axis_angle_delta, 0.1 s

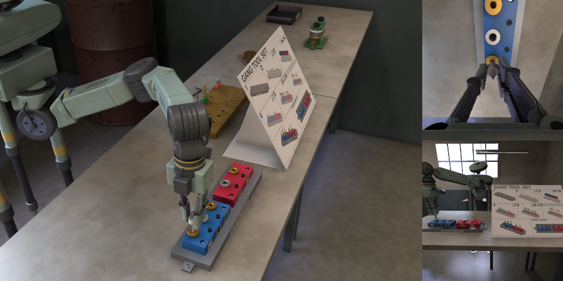R 801 -169 108, 0 0 -100, 100 0 0, 18. Base. Camera 1118 -765 767, -34 75 -56, 91 41 -1

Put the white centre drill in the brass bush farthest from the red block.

position: 0.0 0.0 -0.4; gripper: 0.0
base: 0.0 0.0 0.0
